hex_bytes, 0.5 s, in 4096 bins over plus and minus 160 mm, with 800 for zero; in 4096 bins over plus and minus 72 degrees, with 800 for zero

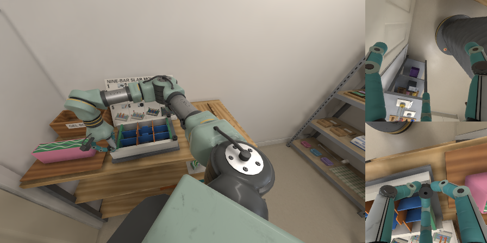R -330 453 346, 0 100 0, -86 0 51, 21, tips 0 -18 145, 15 9 145, -17 9 146. L -404 254 -193, 0 100 0, 52 0 85, 142, tips 0 82 147, 71 -41 147, -71 -41 147. Base. Head -59 40. Camera 553, 0 65 76, 100 0 0

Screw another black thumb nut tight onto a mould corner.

7FC7FF8628027FF88FF48800800800800800800800800800800800800800800800000800800800800800800800800800800800800800800
